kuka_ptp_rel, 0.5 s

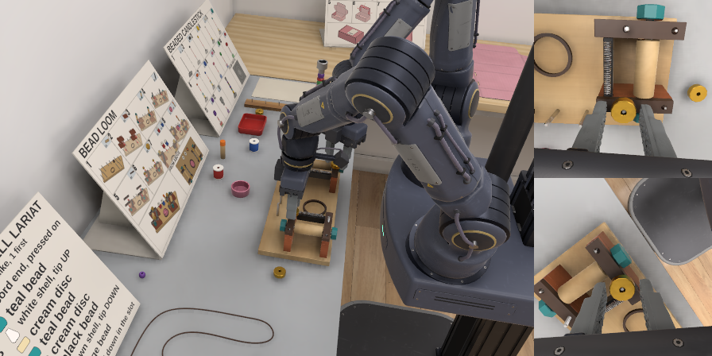R joints -63 30 -47 133 5 32 136, 300 -117 100, 0 0 -100, -85 52 0, 34. L joints -3 36 25 115 -44 50 -124, 382 80 100, 0 0 -100, 6 100 0, 34. Torso joints 510. Base. Camera 324 891 813, 11 -78 -62, -98 -18 4

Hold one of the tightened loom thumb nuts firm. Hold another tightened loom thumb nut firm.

R: PTP_REL {A1 6.25, A2 -3.59, A3 8.00, A4 -0.20, A5 -8.88, A6 1.01, A7 -24.67}
R: GRIP(12.9)
L: PTP_REL {A1 -5.40, A2 -1.69, A3 -6.49, A4 -0.27, A5 4.98, A6 -1.57, A7 29.66}
L: GRIP(12.7)
